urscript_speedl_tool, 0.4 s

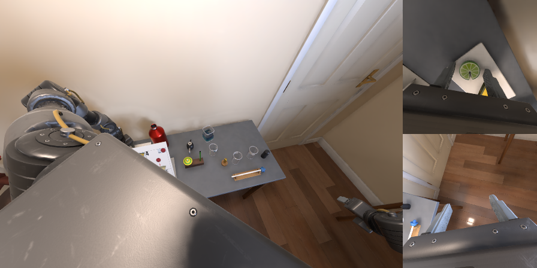R 590 590 64, 42 84 34, 63 0 -77, 81. L -481 794 429, 1 100 0, 60 -1 80, 60. Base. Head 32 54. Camera 817, 0 81 58, 100 0 0

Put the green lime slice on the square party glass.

speedl(in_tool([0.000, 0.000, 0.000, 0.00, 0.00, 0.00]), a=5) # right
rq_move(67) # right
speedl(in_tool([-0.001, 0.001, -0.075, 0.00, 0.00, 0.00]), a=5) # left
rq_move(116) # left
set_base([0.000, 0.000, 0.000])
set_head([0.00, 0.00])
